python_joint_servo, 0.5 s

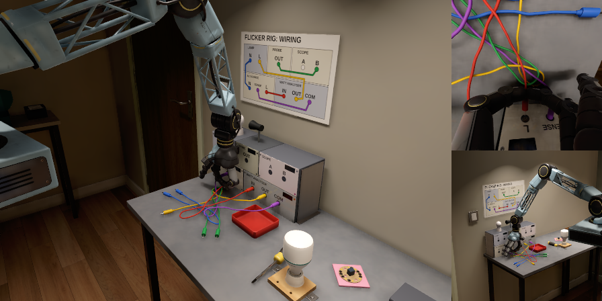R joints 12 65 15 89 -19 25 -68, 788 4 34, 5 10 -99, 21 97 11, 0, tips 0 -13 159, 30 104 172, 0 7 161, -30 92 177. Torso joints 679. Base. Camera -19 -688 620, 71 59 -38, 64 -77 -1
arm.servo_j([0.217, 1.137, 0.264, 1.558, -0.323, 0.439, -1.179])
arm.gripper.move(0.000)
arm.move_thumb(0.000, -0.013, 0.159)
arm.move_index(0.030, 0.104, 0.172)
arm.move_middle(0.000, 0.007, 0.161)
arm.move_ring(-0.030, 0.092, 0.177)
torso.move(0.679)
base.move(0.000, 0.000, 0.000)

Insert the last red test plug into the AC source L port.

arm.servo_j([0.218, 1.147, 0.268, 1.529, -0.322, 0.457, -1.184])
arm.move_thumb(0.000, -0.002, 0.152)
arm.move_index(0.030, 0.098, 0.175)
arm.move_middle(0.000, -0.008, 0.151)
arm.move_ring(-0.030, 0.094, 0.177)
